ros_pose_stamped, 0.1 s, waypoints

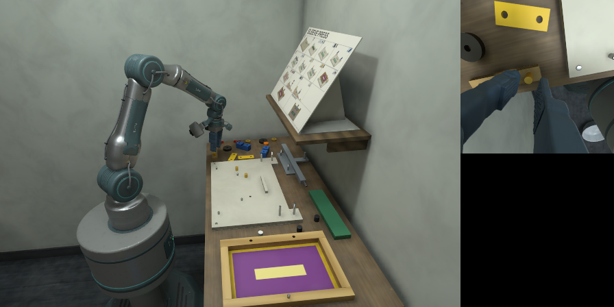R 377 361 866, -11 6 -99, -51 -86 1, 26. Base. Camera 404 -854 1491, 4 88 -48, 100 -7 -6
pose: {position: {x: 0.3766, y: 0.3612, z: 0.8664}, orientation: {x: -0.963, y: 0.262, z: 0.063, w: 0.014}}
gripper: {position: 0.0257}
base: {forward: 0.0000, left: 0.0000, turn_left: 0.000}

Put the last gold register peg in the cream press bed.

pose: {position: {x: 0.3743, y: 0.3671, z: 0.8660}, orientation: {x: -0.962, y: 0.266, z: 0.066, w: 0.017}}
base: {forward: 0.0001, left: 0.0001, turn_left: 0.000}
